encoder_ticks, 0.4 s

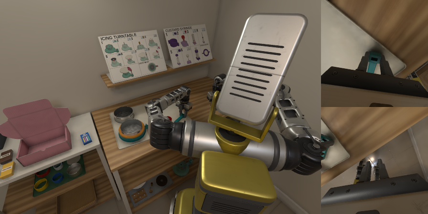R joints 100 5 -107 60 -73 81 -150, 538 -19 127, 0 0 -100, 37 -93 0, 20. L joints 69 25 -69 63 68 -91 7, 559 183 19, 0 0 -100, -46 -89 0, 30. Torso joints 393. Base. Camera -326 133 725, 79 20 -58, 23 -97 -2
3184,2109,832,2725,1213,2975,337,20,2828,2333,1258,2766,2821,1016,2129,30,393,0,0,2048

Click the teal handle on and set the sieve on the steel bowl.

3184,2109,832,2727,1213,2975,338,20,2849,2340,1264,2784,2833,990,2138,0,393,0,0,2048
